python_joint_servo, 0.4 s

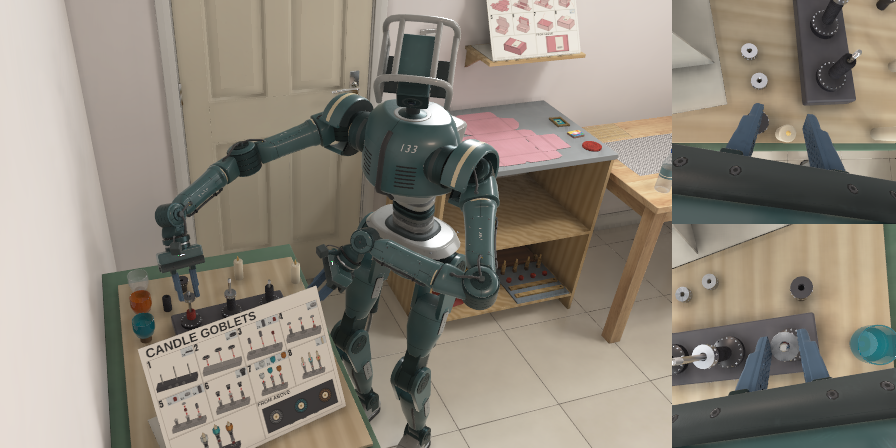R joints 77 26 -78 40 -77 69 -61, 664 -204 990, 18 46 -87, 93 -37 0, 30. L joints 57 37 -76 121 -140 68 43, 438 25 986, 46 -40 -79, -65 -76 1, 45. Torso joints 485. Base. Camera 1420 933 2115, -63 -54 -56, -67 75 3
right.servo_j([1.348, 0.459, -1.362, 0.705, -1.339, 1.208, -1.057])
right.gripper.move(0.030)
left.servo_j([0.997, 0.642, -1.333, 2.117, -2.443, 1.187, 0.747])
left.gripper.move(0.045)
torso.move(0.485)
base.move(0.000, 0.000, 0.000)

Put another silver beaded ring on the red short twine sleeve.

right.servo_j([1.292, 0.419, -1.357, 0.627, -1.336, 1.162, -1.123])
right.gripper.move(0.021)
